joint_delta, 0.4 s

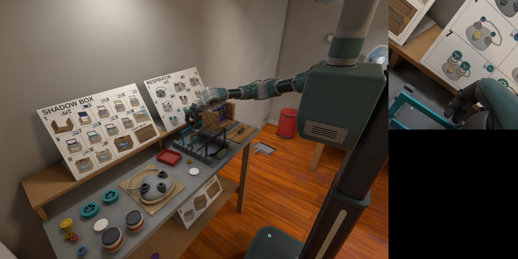R joints 65 20 -75 93 -151 84 -109, 609 32 962, 5 0 -100, 100 -4 5, 14, tips 15 32 124, 23 62 125, 6 62 125, -10 40 66, -21 39 60. Torso joints 753. Base. Camera 24 702 1447, 56 -66 -50, -77 -63 -4

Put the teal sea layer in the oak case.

R500500500501500500500492t500503500i500494500m500495500r500500500l500500500 B500500500
